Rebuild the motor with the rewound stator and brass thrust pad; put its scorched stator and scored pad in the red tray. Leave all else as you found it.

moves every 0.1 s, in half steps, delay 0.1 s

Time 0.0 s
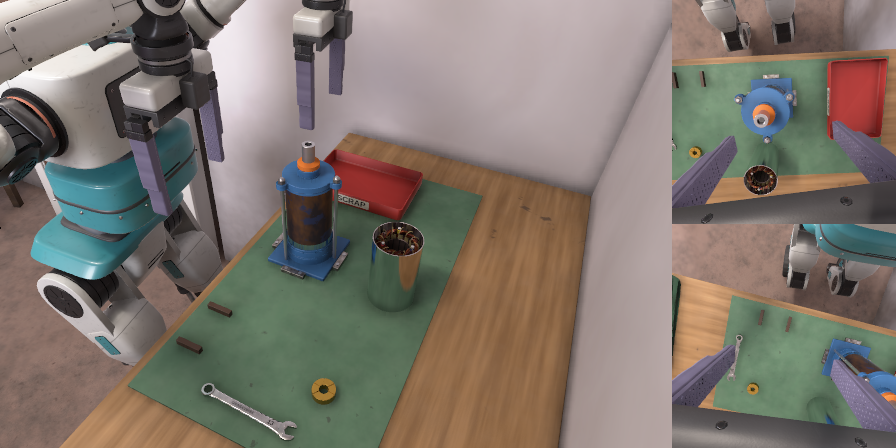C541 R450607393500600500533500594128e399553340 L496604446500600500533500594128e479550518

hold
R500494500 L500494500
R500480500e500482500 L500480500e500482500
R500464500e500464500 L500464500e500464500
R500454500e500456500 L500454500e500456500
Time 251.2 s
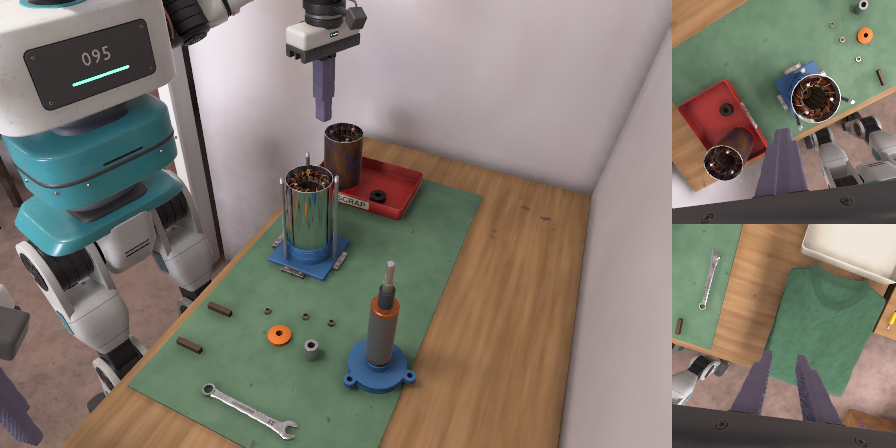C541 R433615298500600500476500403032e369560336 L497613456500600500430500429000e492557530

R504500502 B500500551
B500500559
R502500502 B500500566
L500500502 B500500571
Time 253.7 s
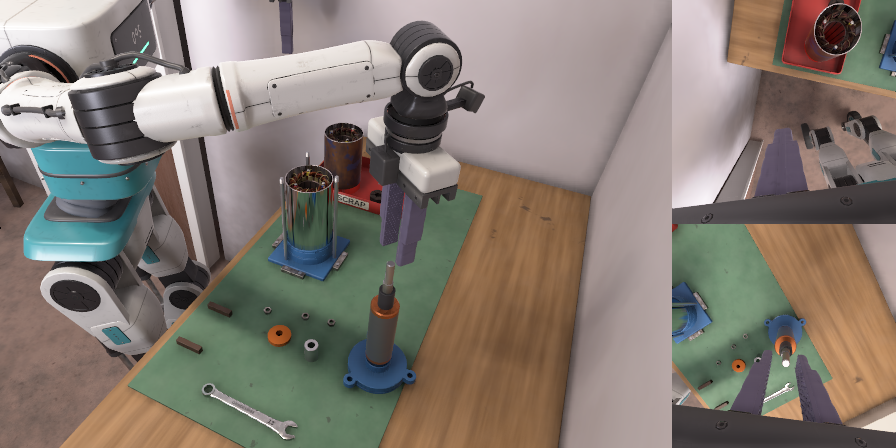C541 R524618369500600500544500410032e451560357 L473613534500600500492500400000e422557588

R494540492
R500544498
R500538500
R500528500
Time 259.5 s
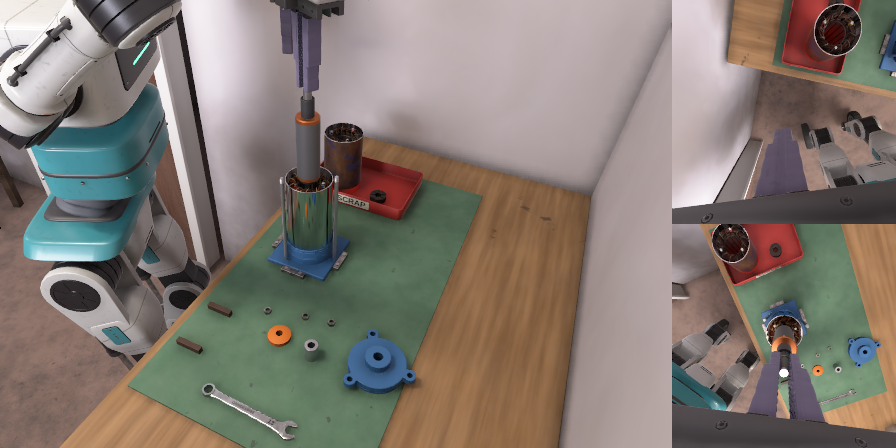C541 R490591439500600500557500418012e449538377 L473613534500600500492500400000e422557588

R498530500e502508492
R498538500e506514492
R498546500e508516492
R498550500e510518492
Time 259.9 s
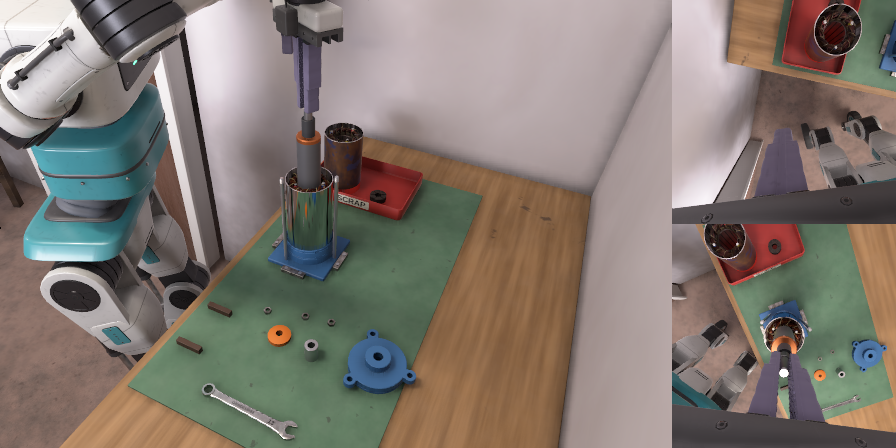C541 R490601439500600500557500418012e450541375 L473613534500600500492500400000e422557588

R498552500e510520494
R496550500e510518496
R496540500e508514498
R498528500e506510500
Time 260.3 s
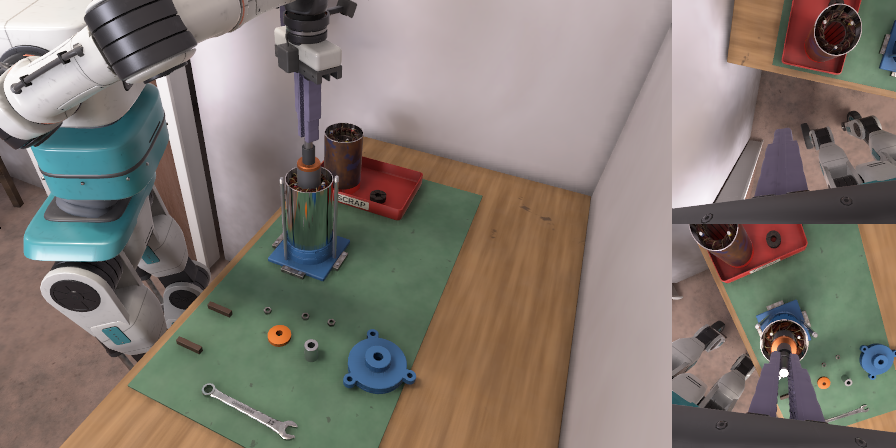C541 R490615438500600500557500418012e453546373 L473613534500600500492500400000e422557588

R498520500e506510502
R498518500e504508500
R498518500e504506500
R498518500e504506502
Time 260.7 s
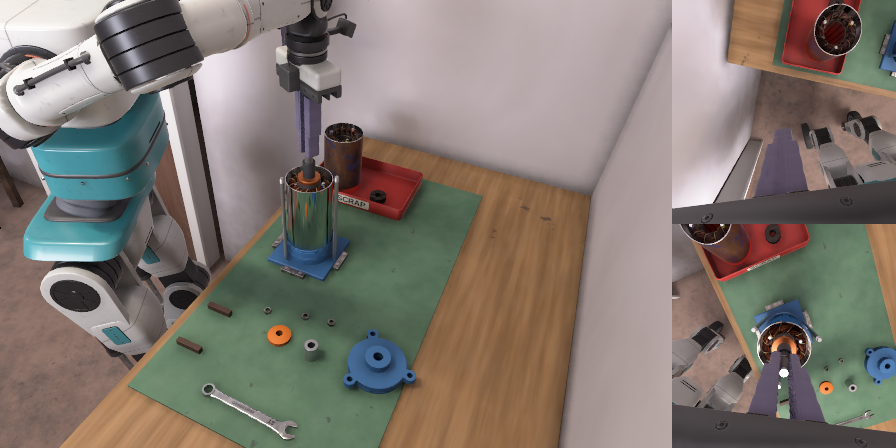C541 R490622438500600500557500418012e454548373 L473613534500600500492500400000e422557588

R498516500e504508502
R496514500e504508502
R498504500e502502502
R498494500e500498502
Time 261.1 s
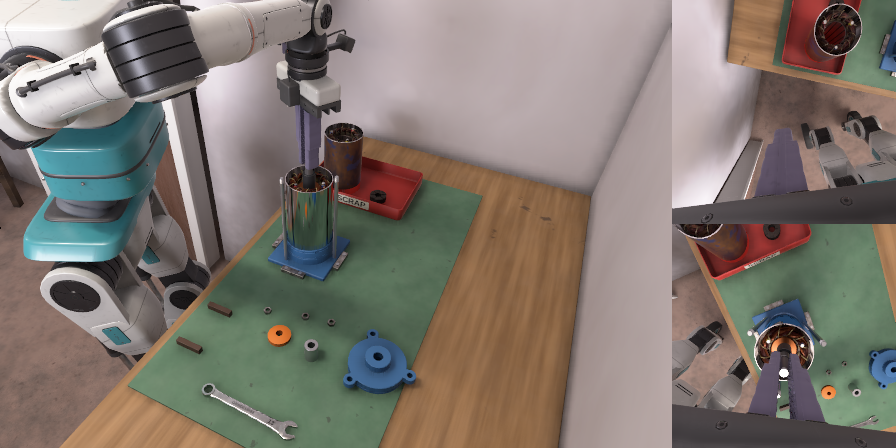C541 R490628438500600500557500418012e455551372 L473613534500600500492500400000e422557588

Re500498502
hold
R498504500500500500520
hold
hold
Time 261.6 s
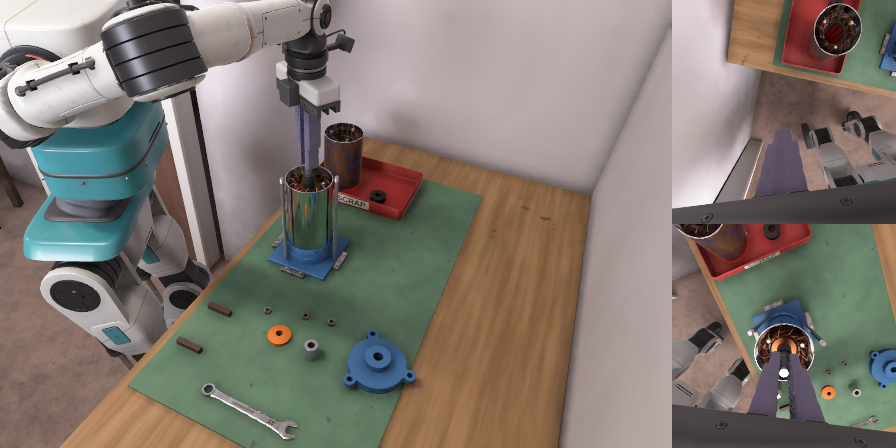C541 R490628438500600500557500418013e455551372 L473613534500600500492500400000e422557588

hold
hold
hold
hold
R500500500
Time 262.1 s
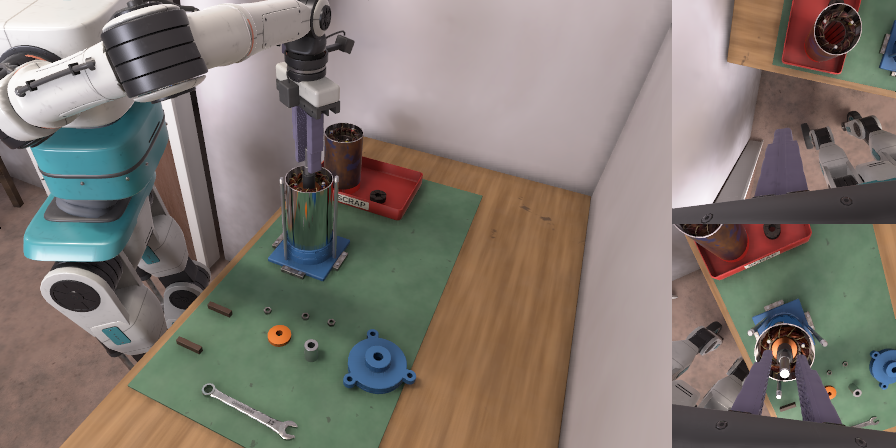C541 R490628439500600500557500418032e456551372 L473613534500600500492500400000e422557588

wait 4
R502500500
hold
hold
hold
R500476500
R502452496500500500509
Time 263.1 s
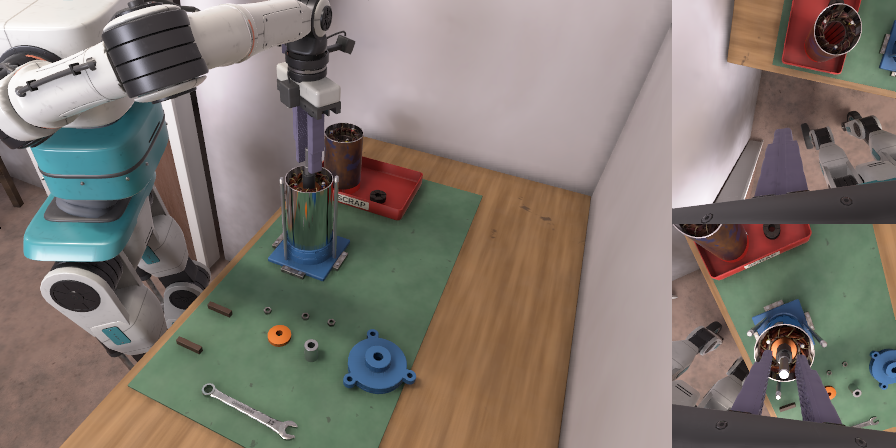C541 R490629439500600500557500418032e456551372 L473613534500600500492500400000e422557588

R509442480
R518448457500500500525
R531472431
R540500412500500500525e482510459
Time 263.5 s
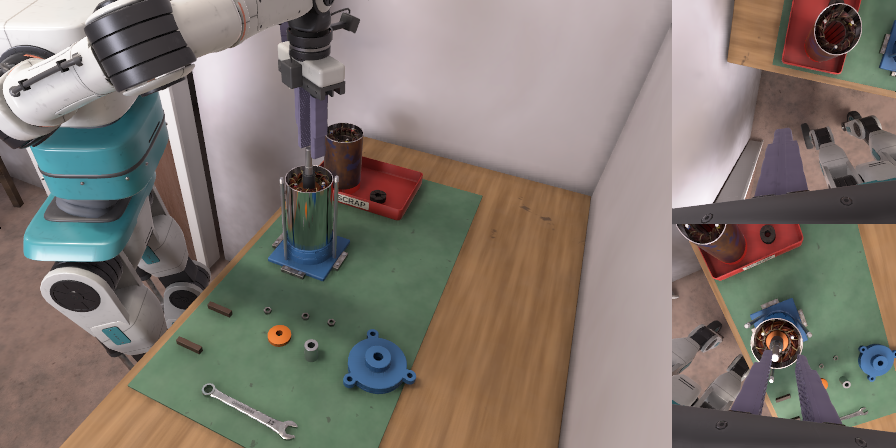C541 R492617434500600500557500418035e453548370 L473613534500600500492500400000e422557588

R540530410
R538550416
R535566422
R533570426
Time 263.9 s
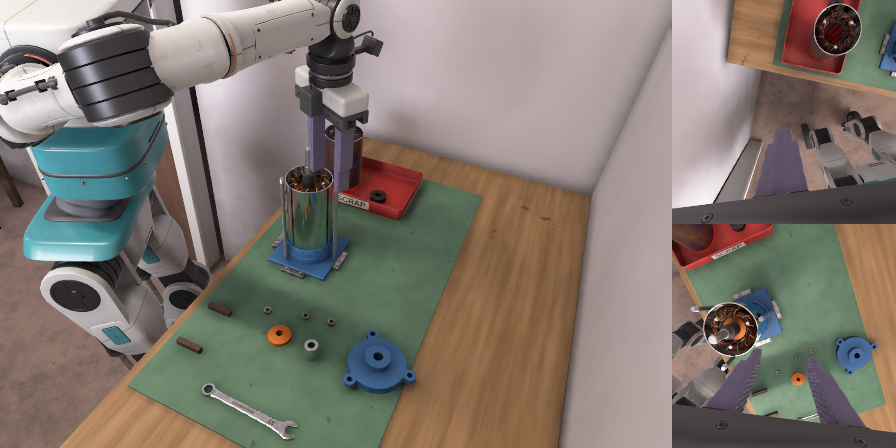C541 R501622415500600500557500418060e449553360 L473613534500600500492500400000e422557588

R531572429
R533572428
R533572428
R533570428
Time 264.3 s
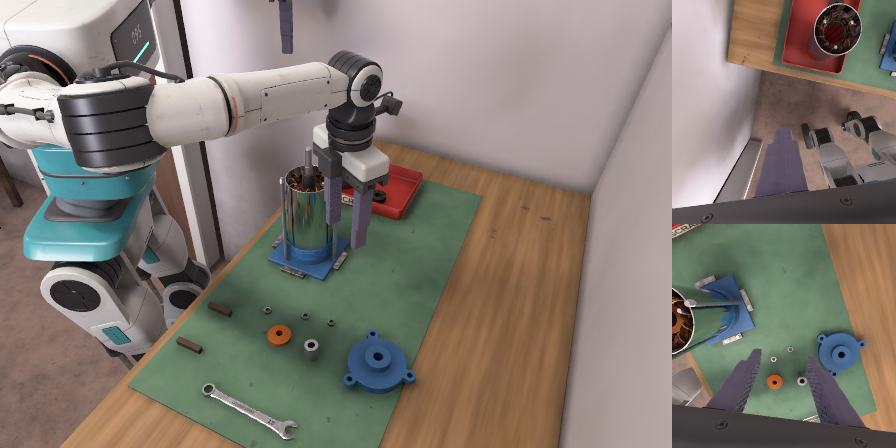C541 R508638399500600500557500418060e449562354 L473613534500600500492500400000e422557588

R533570426e504528494
R533572426e506528498
R533572428e508536500
R531570431e512540503
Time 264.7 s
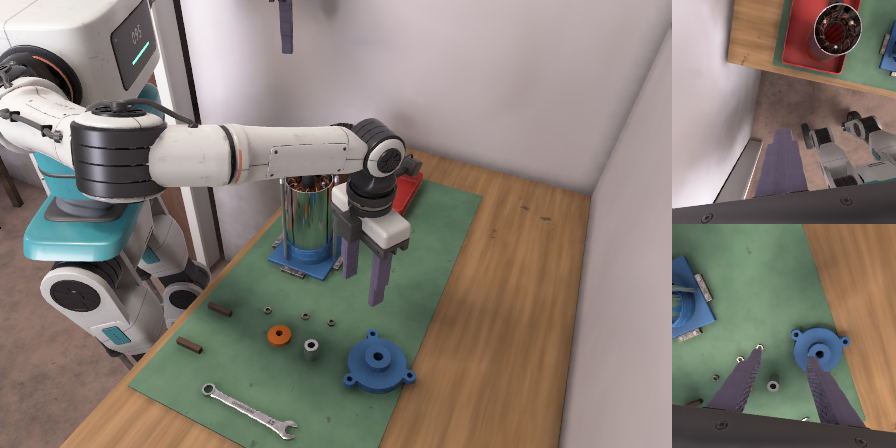C541 R516654383500600500557500418060e449570352 L473613534500600500492500400000e422557588

R527560439e512540505
R522548451
R513528473
R506508492
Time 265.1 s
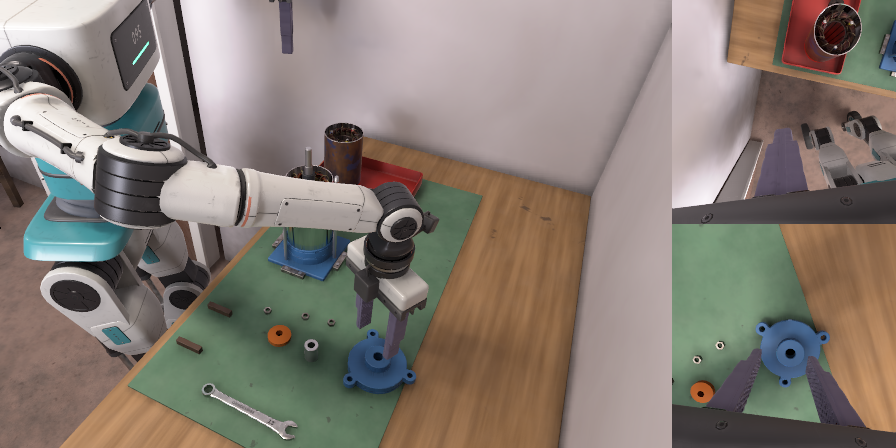C541 R522668369500600500557500418060e452578353 L473613534500600500492500400000e422557588

hold
hold
R500520502500500500497
R500540502500500500496
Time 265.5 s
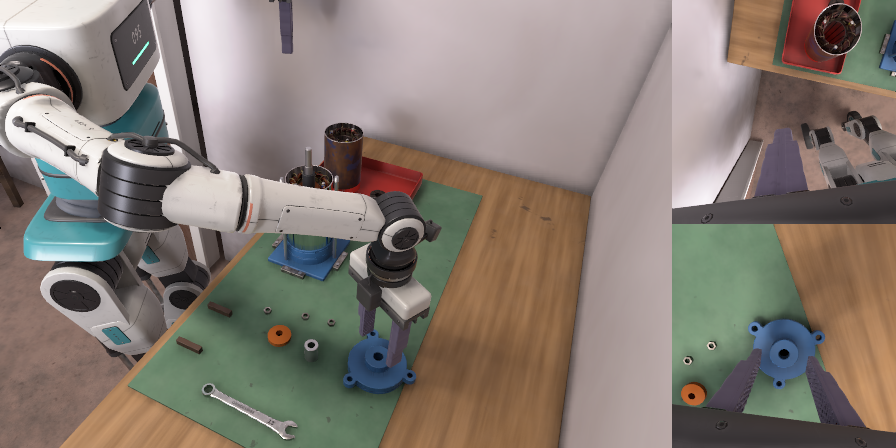C541 R522669368500600500557500418060e452579354 L473613534500600500492500400000e422557588

R500548500
R502540500
R500524502
hold
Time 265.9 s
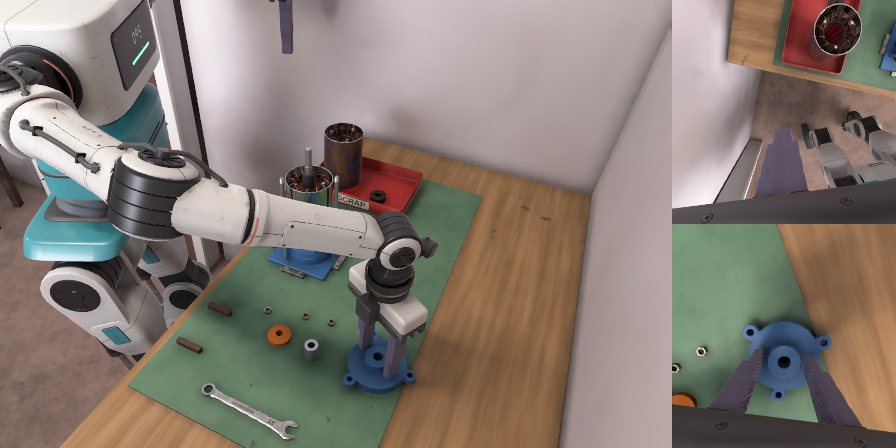C541 R523678368500600500557500418056e453584355 L473613534500600500492500400000e422557588

hold
hold
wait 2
R502500500500500500460
R502500500500500500460
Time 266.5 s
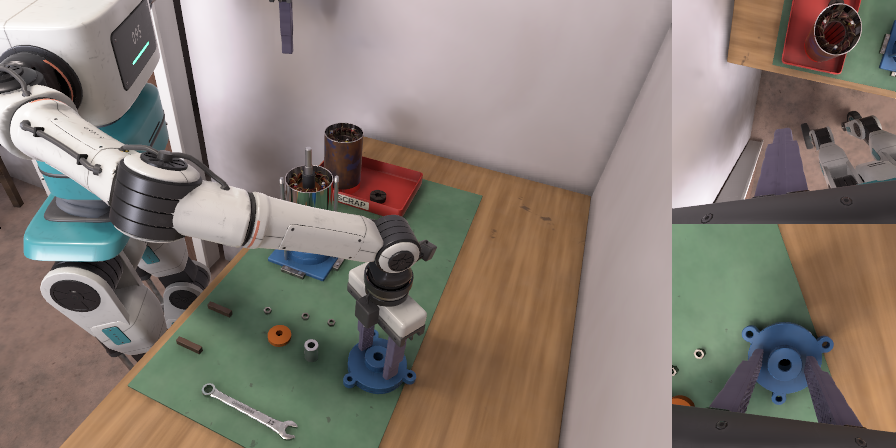C541 R522679368500600500557500418056e453584355 L473613534500600500492500400000e422557588

R500500500500500500460
hold
R500500500500500500460
R498500500500500500490
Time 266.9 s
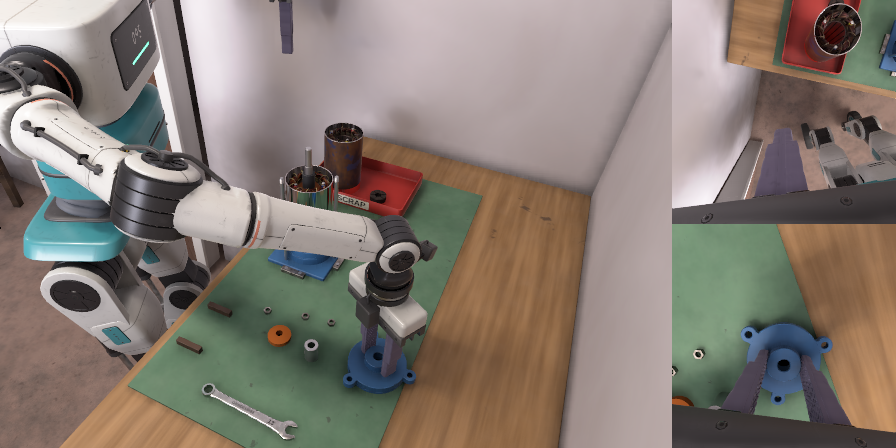C541 R523679368500600500557500418043e453584355 L473613534500600500492500400000e422557588

R500500500500500500490
R500500500500500500490
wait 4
R498478504
R494454510
R489426531
R478410551
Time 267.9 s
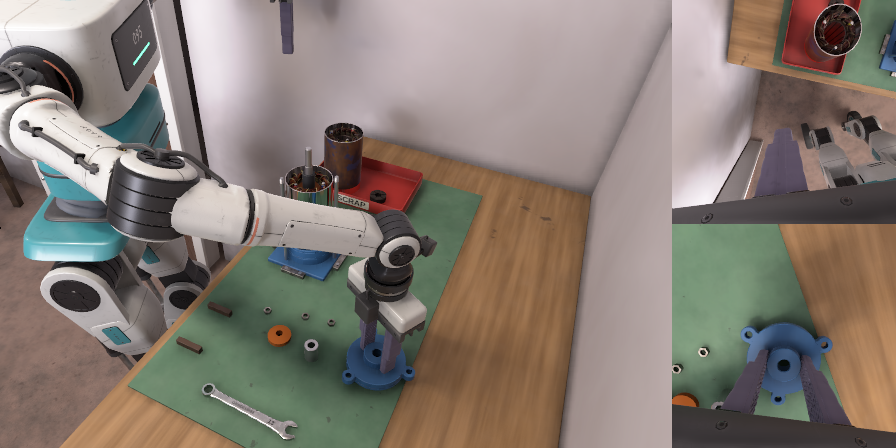C541 R522676369500600500557500418043e452582354 L473613534500600500492500400000e422557588

R475408561
R473414561e492450498
R473418561
R473416561
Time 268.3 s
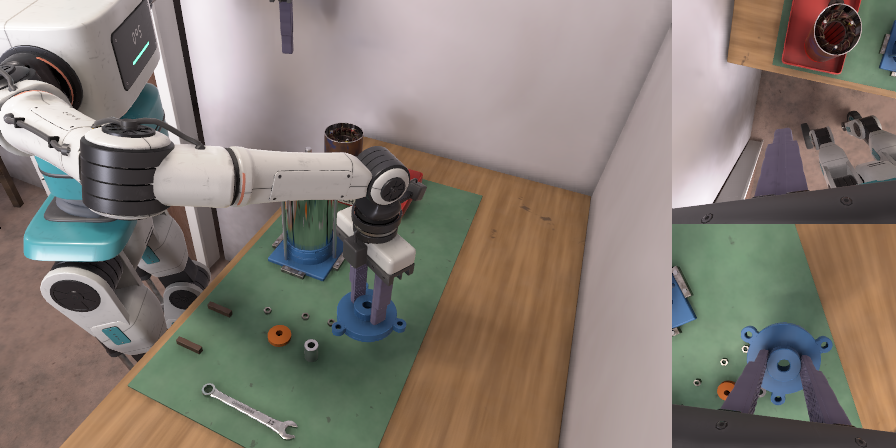C541 R517658381500600500557499418043e449572352 L473613534500600500492500400000e422557588

R473416561
R473416563
R473418563
R473418561
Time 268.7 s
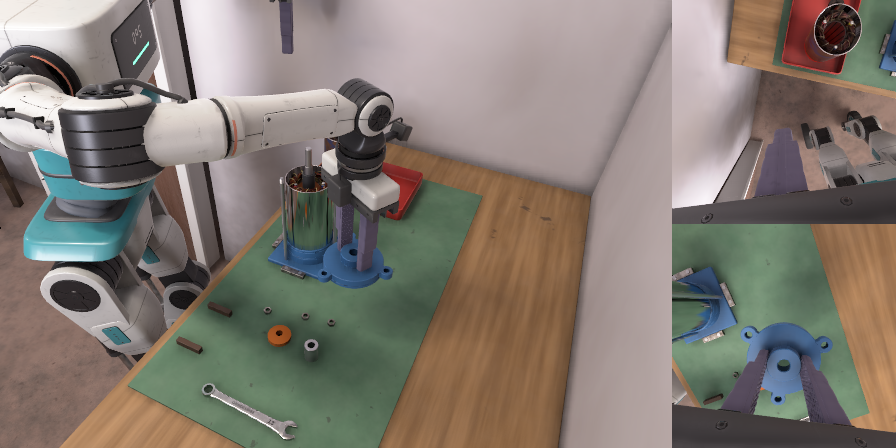C541 R510640394501600500557500418043e448563353 L473613534500600500492500400000e422557588

R471418559e501458522
R471418561e501456526
R471418563e503458530
R471424567e504460534
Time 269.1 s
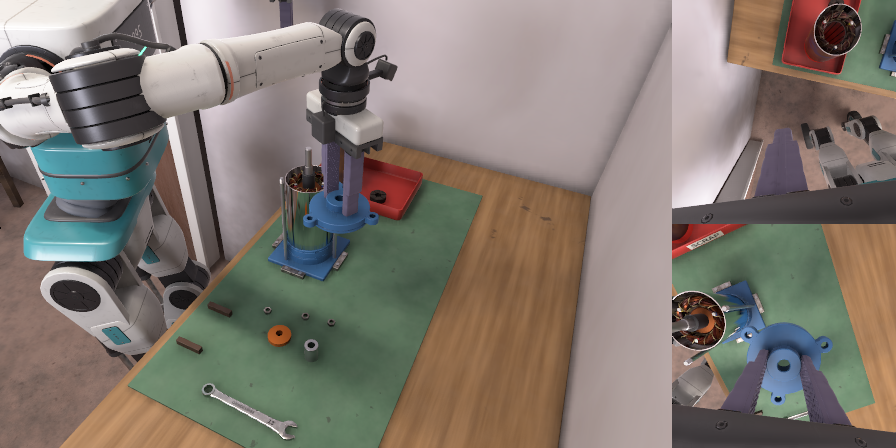C541 R504623408500600500557500418043e448555357 L473613534500600500492500400000e422557588

R467440574500500500500e506464538
R462458582e510470542
R460476588e512474546
R462486584e514480545
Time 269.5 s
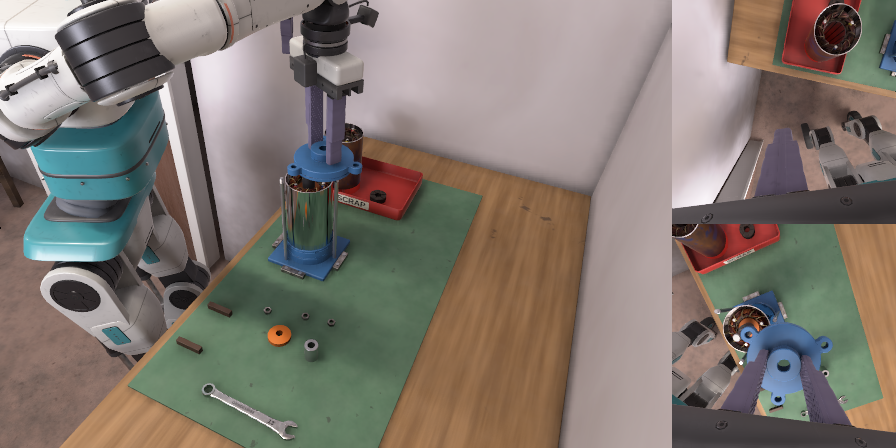C541 R497611424500600500557500418043e450547366 L473613534500600500492500400000e422557588

R473496561e512488534
R484502537e507494522
R491502516e502498510
Re500498502
